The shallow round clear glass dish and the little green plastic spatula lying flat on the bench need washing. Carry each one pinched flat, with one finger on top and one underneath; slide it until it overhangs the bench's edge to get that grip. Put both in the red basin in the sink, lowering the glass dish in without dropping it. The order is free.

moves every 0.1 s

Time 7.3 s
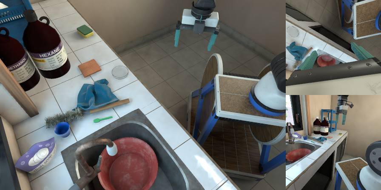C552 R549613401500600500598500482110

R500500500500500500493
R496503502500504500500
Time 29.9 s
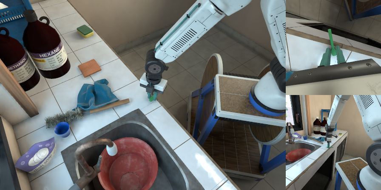C552 R515685396500600500590500457019

hold
hold
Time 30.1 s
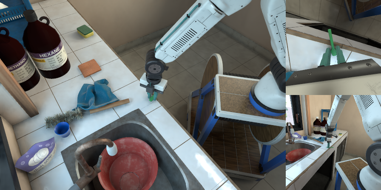C552 R515685396500600500590500457019

R499501500500500500511
hold
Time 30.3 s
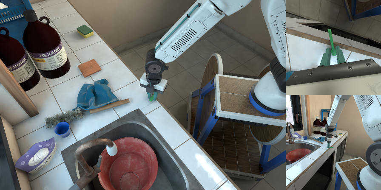C552 R515685396500600500590500457019

hold
hold
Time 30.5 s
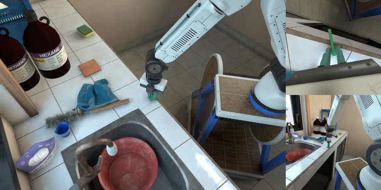C552 R515685396500600500590500457019

hold
hold
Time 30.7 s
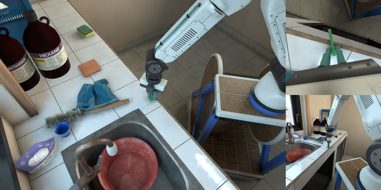C552 R515685396500600500590500457019

hold
hold
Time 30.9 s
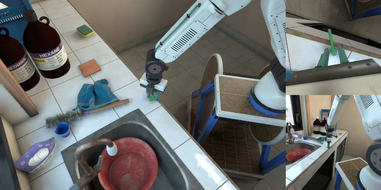C552 R515685396500600500590500457029

hold
R499501500
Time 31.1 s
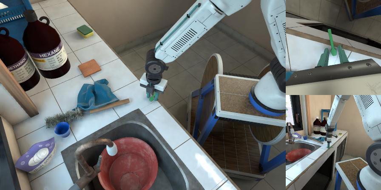C552 R515685396500600500590500457029

R500495500499501500500
R501486502498502499500
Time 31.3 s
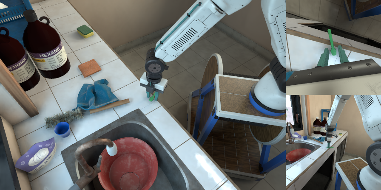C552 R515684396500600499590499456030

R505479507493506498500
R512478514484513495500
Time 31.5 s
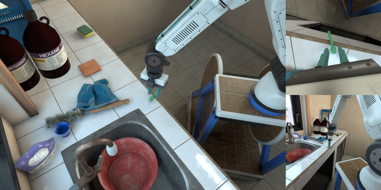C552 R517679398502600491587494451030

R516478519477518493500
R516479520474520492500
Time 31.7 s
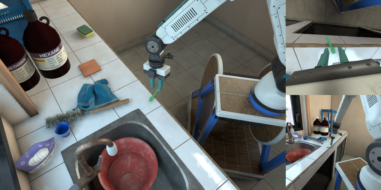C552 R521674403505596472578479441030

R515484519473520492500
R512493518474520492500
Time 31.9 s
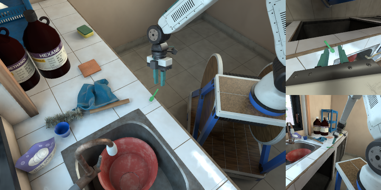C552 R524671407505588452567462436030

R508504517474520491500
R504515516473520491500
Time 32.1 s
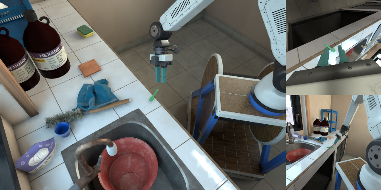C552 R525673411502576435553444436030

R502523514473520492500
R500526512473520492500
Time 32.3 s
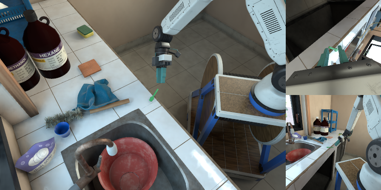C552 R525678414495561421540429442030

R499524509474520492500
R499519506474520492500
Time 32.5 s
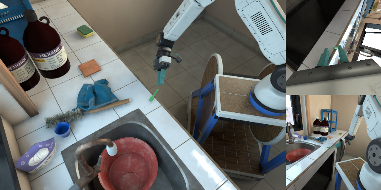C552 R525683416486545412527416453030

R501511503474520492500
R502505501474520492500
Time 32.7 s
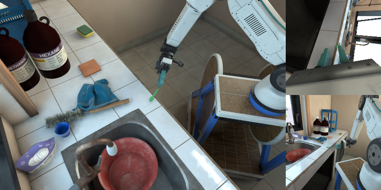C552 R525685416474528407515406468030

R502500499474520492500
R501498498476518493500
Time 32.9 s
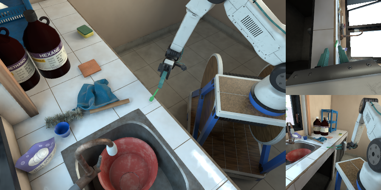C552 R525685416461511409505401486030

R499498495482514495500
R495499488489509497500
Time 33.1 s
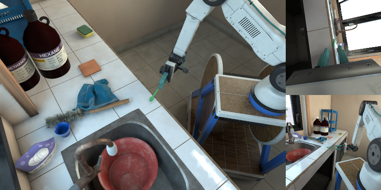C552 R525685414453502412501400497030

R494499487495504498500
R497500493498501499500
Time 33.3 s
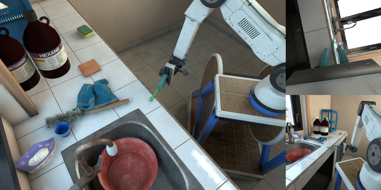C552 R524685412451500413500400500030

R499500499
hold
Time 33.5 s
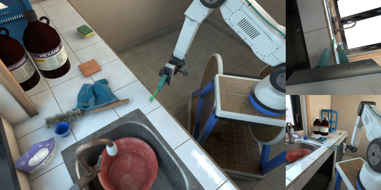C552 R523685412451500413500400500030

hold
R498500495
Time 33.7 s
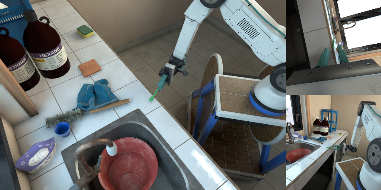C552 R523685412451500413500400500030

R495500491
R493500487
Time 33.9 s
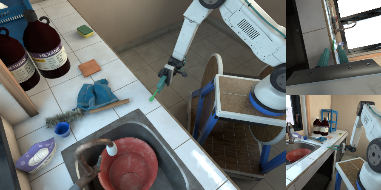C552 R522685409451500413500400500030

R492500486
R493500487
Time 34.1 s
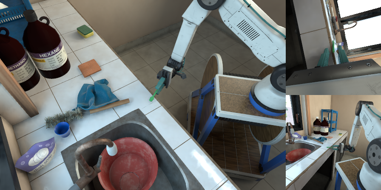C552 R520685406451500413500400500030

R495500490
R497500495
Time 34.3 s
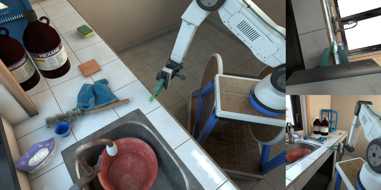C552 R519685404451500413500400500030

hold
hold
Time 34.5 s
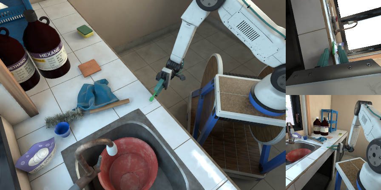C552 R519685404451500413500400500030

R500499500500500500477
hold
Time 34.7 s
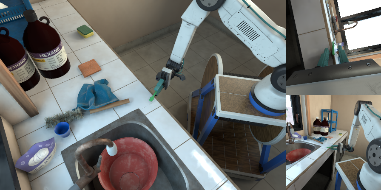C552 R519685404451500413500400500030

hold
hold
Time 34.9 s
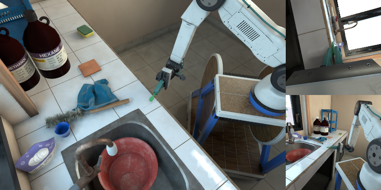C552 R519685404451500413500400500005

hold
hold
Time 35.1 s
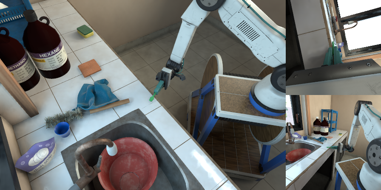C552 R519685404451500413500400500006

hold
hold
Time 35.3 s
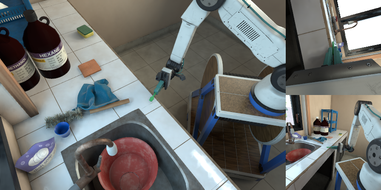C552 R519685404451500413500400500006

R500490499501500500497
R498480495502499498500
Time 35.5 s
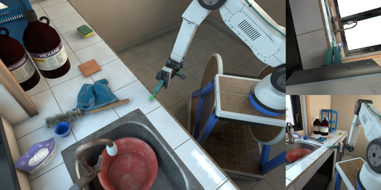C552 R519682403451501413499400499006

R490474484507496491500
R483472473512492485506
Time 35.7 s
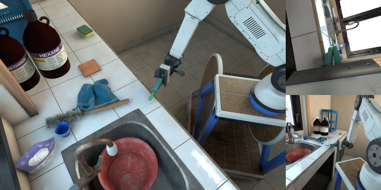C552 R516676399456511411491401492005

R479475463516491482500
R477482456517492481500
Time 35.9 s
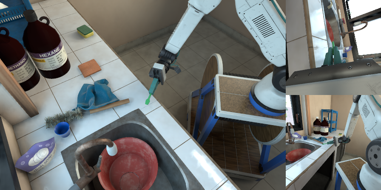C552 R511671390465528411478405479005

R478491451516494484500
R480499448514496488500
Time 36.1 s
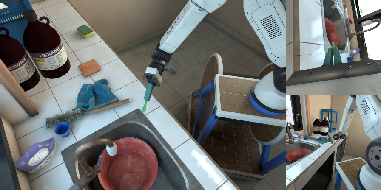C552 R506670379472542414468411466005

R482506447512498491500
R482511447511500493500
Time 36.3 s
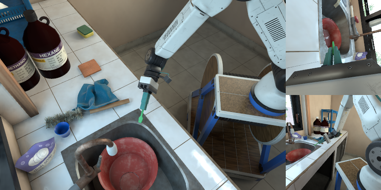C552 R502672367476552418463417458005

R483515446511501494500
R484517447511501495500
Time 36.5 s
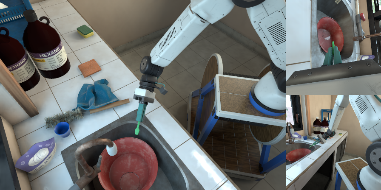C552 R499675354479560423459423452005

R482520450511502497500
R480524452512503498500
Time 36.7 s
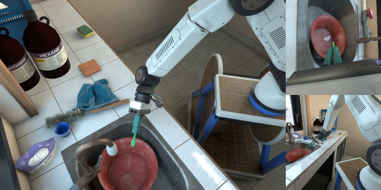C552 R494680343479567429457428446005

R478528455513504498500
R475531459515506500500
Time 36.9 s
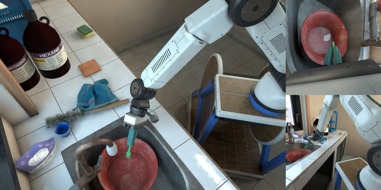C552 R491685336478572434454433441005

R474534467515508502500
R475534475515508503500
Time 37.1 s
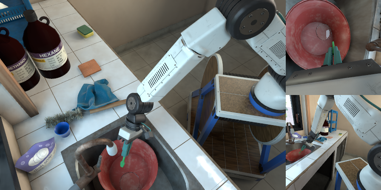C552 R484694327473580447451441436005

R480528485512507502500
R486520492508505502500
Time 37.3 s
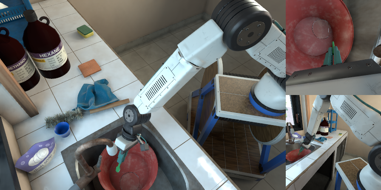C552 R479700323469584455449446433005

R492510498504503502500
hold
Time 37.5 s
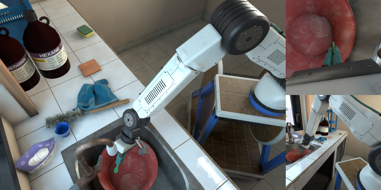C552 R478701323467585458448447433005

hold
hold
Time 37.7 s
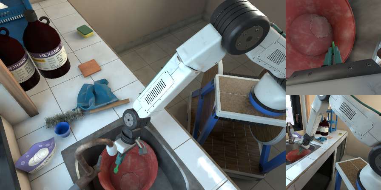C552 R478701323467585458448447433005

hold
R497508497
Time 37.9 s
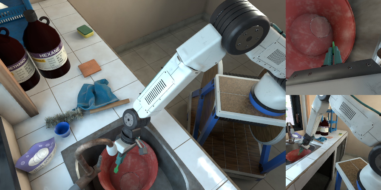C552 R478702323467585458448447433005

R494517494
R492524492
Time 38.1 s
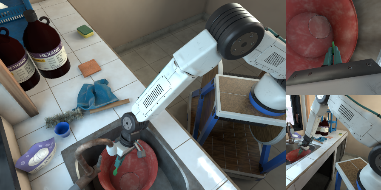C552 R476706321468585458448447433005

R491525491500500500500
R494523494
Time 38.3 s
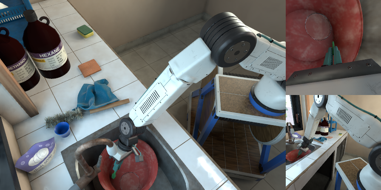C552 R475712319468585458448447433005

R497517498500500500535
R499508499
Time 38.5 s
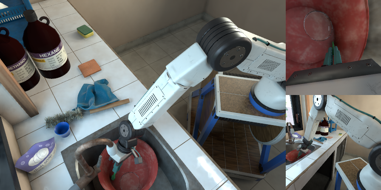C552 R474715319468585458448447433006

hold
R500501500
